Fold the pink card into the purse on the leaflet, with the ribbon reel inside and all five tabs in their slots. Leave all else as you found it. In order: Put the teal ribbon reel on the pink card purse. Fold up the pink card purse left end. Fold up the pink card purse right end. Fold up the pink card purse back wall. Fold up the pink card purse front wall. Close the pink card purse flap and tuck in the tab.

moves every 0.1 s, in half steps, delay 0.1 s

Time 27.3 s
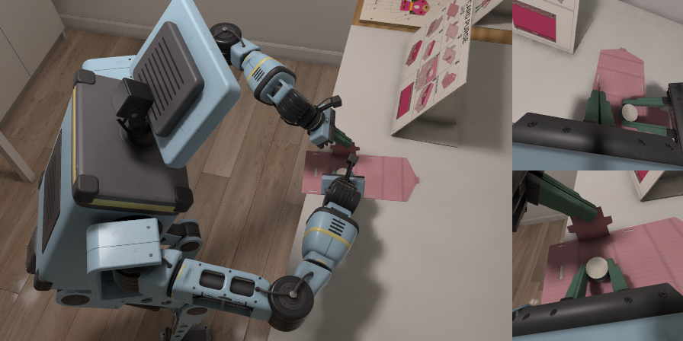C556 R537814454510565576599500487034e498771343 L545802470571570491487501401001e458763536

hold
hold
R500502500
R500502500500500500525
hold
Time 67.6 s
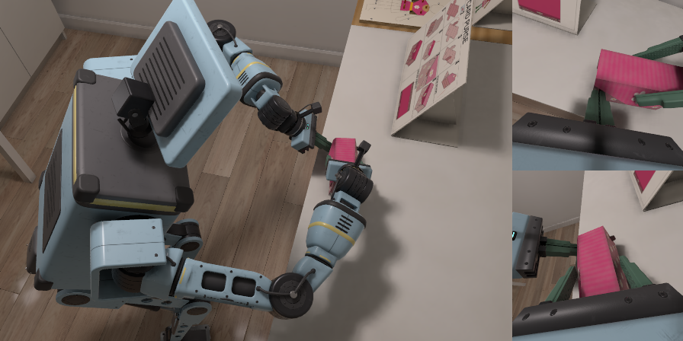C556 R538803457499563577598517487078e497777349 L532809472571570493487503401001e453765541

R502496501502500512491
R500496500501500509500
hold
hold
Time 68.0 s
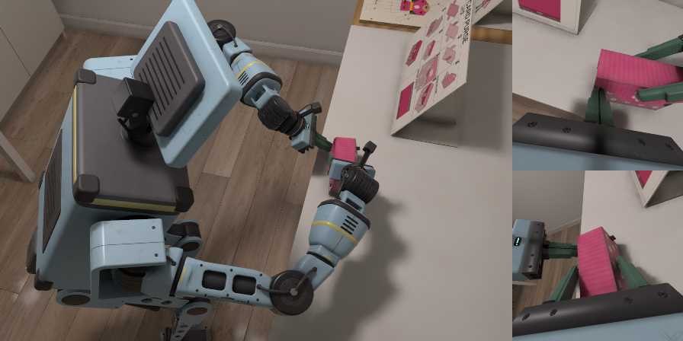C556 R538803457494562578596525487070e497777351 L532809472571570493487503401001e453765541

hold
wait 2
R500500500500500500497
hold
hold
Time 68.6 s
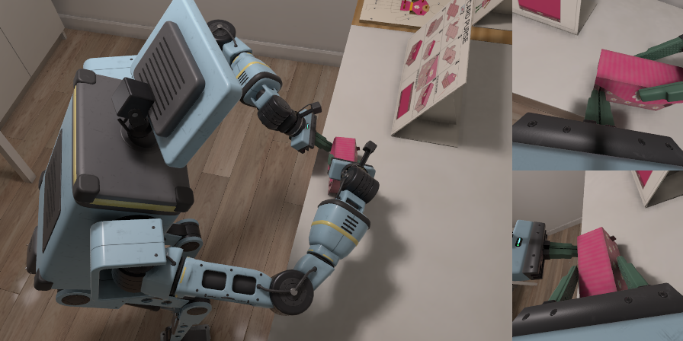C556 R538802457494563578596525487069e497777351 L532809472571570493487503401001e452765542

R500500500502500501497
hold
R499498502
R499496502
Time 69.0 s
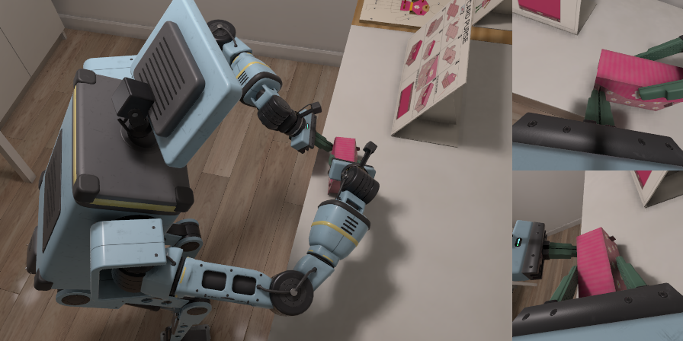C556 R538802457494562578596525487067e497777351 L532809472571570493487503401001e452765542

R499492502
hold
hold
hold
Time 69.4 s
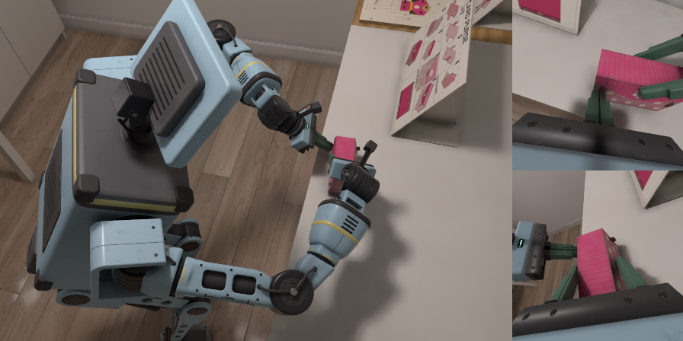C556 R538801457494562578596525487067e497776351 L532808472571570493487503401001e452765542

R500500500499500502497
hold
hold
hold
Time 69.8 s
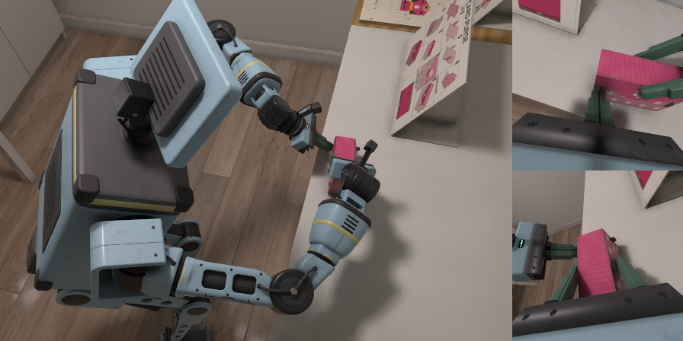C556 R538801457493562578596526487066e498776351 L532809472571570493487503401001e452765542

hold
R500500500501500498496
R500502500
R500502500501500498500
R500502500500500496500
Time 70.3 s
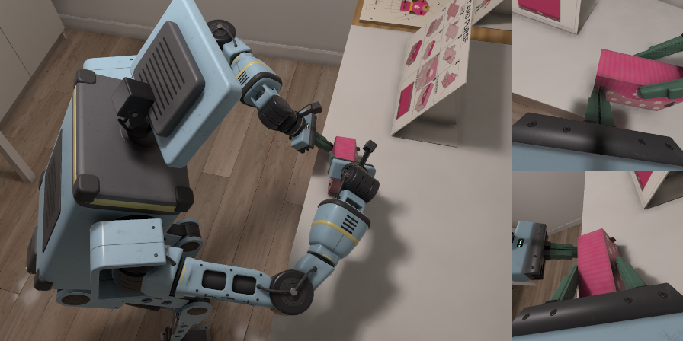C556 R538802457494562578596525487065e498776351 L532809472571570493487503401001e452765542

R500504500500500496506
R500502500500500496500
R500502500
R500502500498500499506
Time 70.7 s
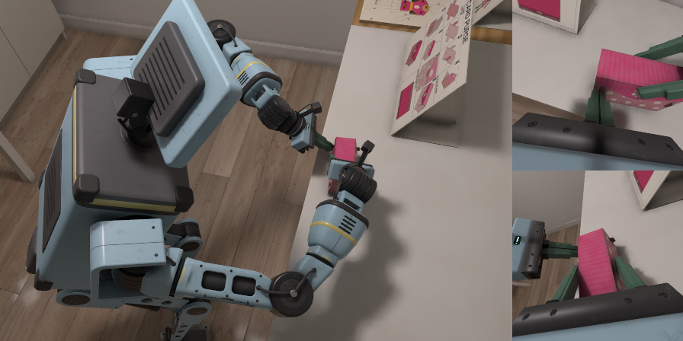C556 R538802457497563578597520487064e497777350 L532809472571570493487503401001e452765542

hold
R499500502499500502500
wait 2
R499502502501500498500
R499502502500500494500
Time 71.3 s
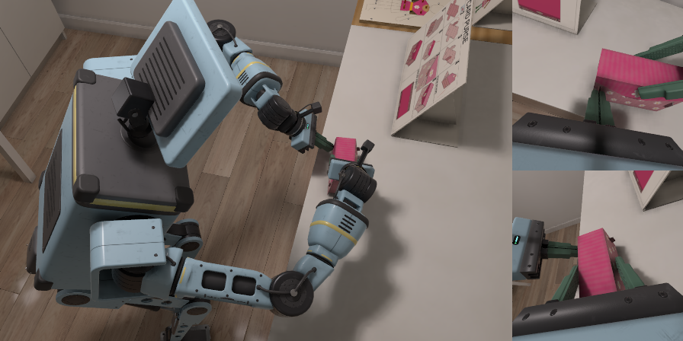C556 R539802457497563578597520487064e497776350 L532809472571570493487503401001e453765541

R498504499498498493500
R500504500498498493506
R500504500498500493500
R500504500498500493506
